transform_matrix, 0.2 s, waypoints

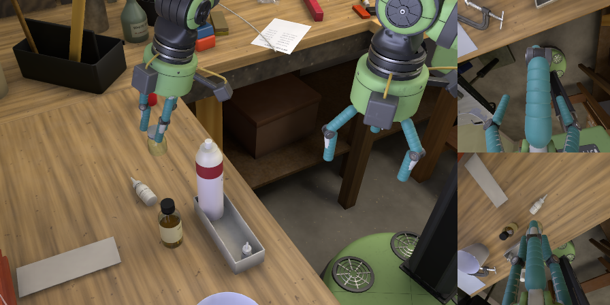R 655 -309 184, 24 -12 -96, -27 -96 5, 28. L 482 -6 245, 0 0 -100, 0 -100 0, 102. Camera 918 244 677, -45 -59 -68, -80 61 0
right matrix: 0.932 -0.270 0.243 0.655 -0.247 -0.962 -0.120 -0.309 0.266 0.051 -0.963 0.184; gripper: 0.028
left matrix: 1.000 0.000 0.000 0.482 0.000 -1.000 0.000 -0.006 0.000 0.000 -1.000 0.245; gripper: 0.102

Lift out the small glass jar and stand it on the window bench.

right matrix: 0.931 -0.272 0.244 0.656 -0.248 -0.961 -0.124 -0.335 0.268 0.055 -0.962 0.129; gripper: 0.024
